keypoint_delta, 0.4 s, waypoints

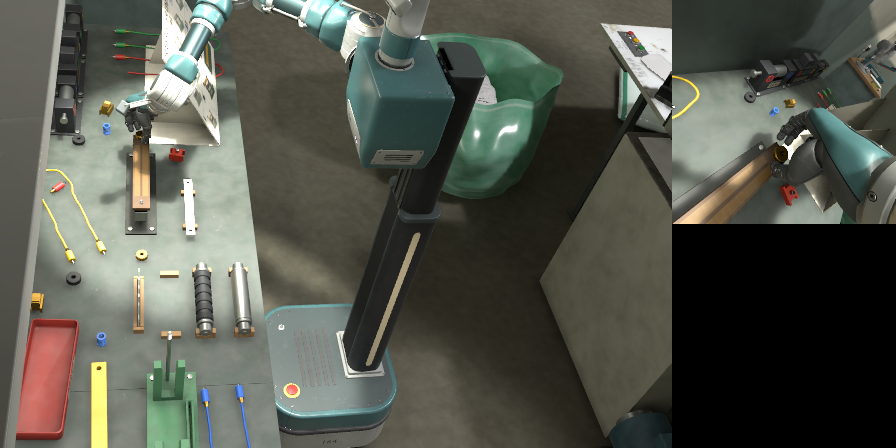R -239 1290 1458, -1 100 0, -60 -1 80, 34, tips 15 21 124, 24 71 126, 6 70 125, -10 41 62, -21 39 57. Base. Camera 1389, 13 72 69, 98 -18 0

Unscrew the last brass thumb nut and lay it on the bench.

R499501501458500496548499506t500501500i500501500m500500500r500500503l500500502 B500500500
